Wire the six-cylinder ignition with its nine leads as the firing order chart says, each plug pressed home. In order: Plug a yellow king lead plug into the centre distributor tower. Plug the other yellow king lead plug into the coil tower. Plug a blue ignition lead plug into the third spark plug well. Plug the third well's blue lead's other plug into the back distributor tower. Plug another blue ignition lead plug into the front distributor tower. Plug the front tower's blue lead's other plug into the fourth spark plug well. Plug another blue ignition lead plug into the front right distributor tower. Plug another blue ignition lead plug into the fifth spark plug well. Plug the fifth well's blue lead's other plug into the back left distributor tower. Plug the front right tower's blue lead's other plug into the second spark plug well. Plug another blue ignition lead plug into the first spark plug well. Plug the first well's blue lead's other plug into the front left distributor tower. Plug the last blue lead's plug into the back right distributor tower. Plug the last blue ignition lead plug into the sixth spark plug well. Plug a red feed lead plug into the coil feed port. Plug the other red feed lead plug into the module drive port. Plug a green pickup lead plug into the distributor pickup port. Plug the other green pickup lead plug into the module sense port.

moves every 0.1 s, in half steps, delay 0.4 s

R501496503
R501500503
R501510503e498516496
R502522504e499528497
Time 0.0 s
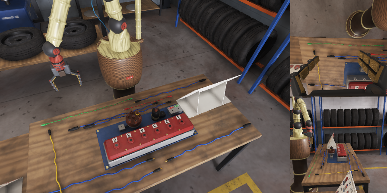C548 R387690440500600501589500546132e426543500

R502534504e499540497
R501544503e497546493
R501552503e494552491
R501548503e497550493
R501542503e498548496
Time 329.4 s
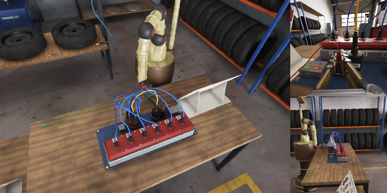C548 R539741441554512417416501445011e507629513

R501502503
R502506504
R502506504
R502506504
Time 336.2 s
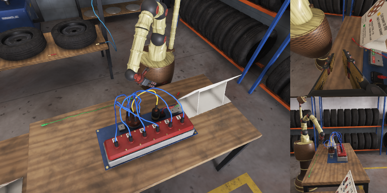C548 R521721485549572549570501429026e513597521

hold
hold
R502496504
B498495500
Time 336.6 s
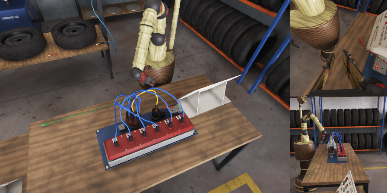C548 R519720486535577553583501444026e517595523

B495487500
B491478500
R494498501499500497500 B488469500
R494498501 B485462501
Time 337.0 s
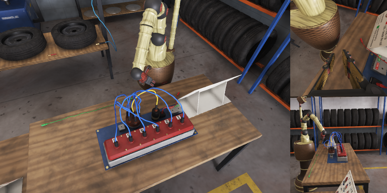C548 R519720486534577553583502444026e517595522

B482456501
B481453500
B480451500
B481452500
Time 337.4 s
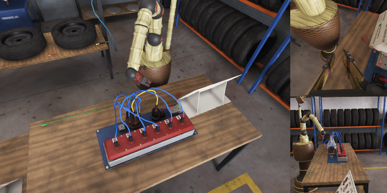C548 R509720485534577553583501445026e508595522

B482454501
B484458501
B486465500
B489473500
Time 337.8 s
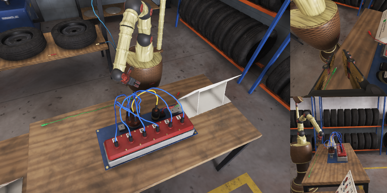C548 R488720482535577553583501445026e488595519

B492482500
hold
hold
hold
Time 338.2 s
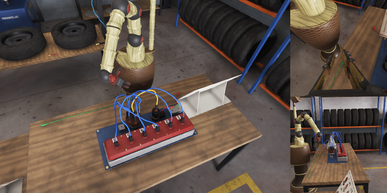C548 R470720480535577553583501445026e470595517

hold
hold
hold
hold
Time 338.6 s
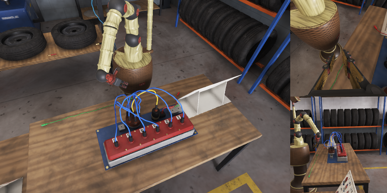C548 R468720480535577553583501445026e465595517

hold
R526498507500498500500
R553498510499494502500
R584498514496484502500
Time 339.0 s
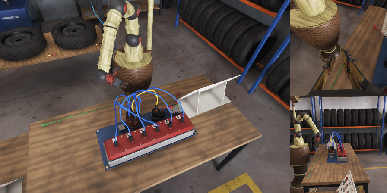C548 R467720480535577553583501445026e465595516

R600496515493472503500
R599498517488458504500
R587496513485448505500
R572496511484440502500
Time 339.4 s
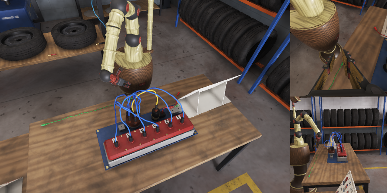C548 R474720481532578554585501447026e468594517

R561496509483436501500
R551496507484436499500
R544496505482436498500
R543496504483436496500
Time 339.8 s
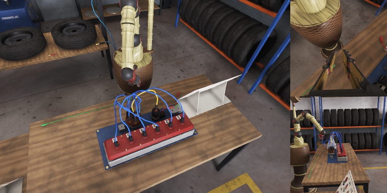C548 R494720483512583555597502477026e481591521

R546496503483436494500
R550496504485436490500
R554496504486436489500
R565498506488436490500
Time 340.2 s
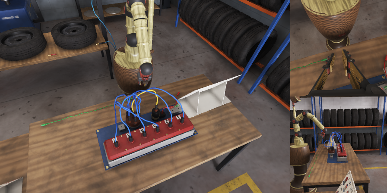C548 R504720484488589544597501523026e491588528

R577498507489436488500
R592502509490436486500
R602504509492436483500
R603508510493436481500
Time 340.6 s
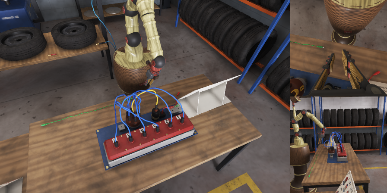C548 R515720485477594526576501564026e496586536

R598512511494436480500
R591516511497438479500
R583520511500438478500
R574522510501436479500
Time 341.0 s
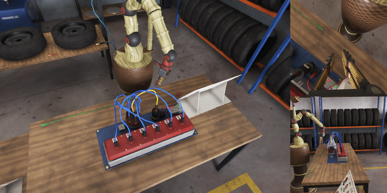C548 R535721486477597509539501592026e501585542

R566524509503434481500
R558526509505436482500
R553530510508436481500
R549530508508438484500
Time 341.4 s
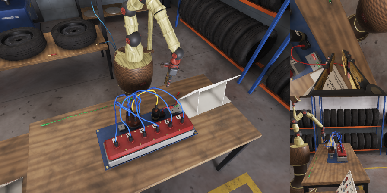C548 R554726489489599499495500600026e506586544

R545530508509438487500
R542536508510438488500
R539544509510440488500
R535558508511448490500
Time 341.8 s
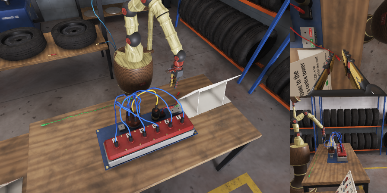C548 R566732491501600501450500587026e510588542

R528564509510458492500
R517558506506474494500
R507540504502488497500
R498520503499496497500
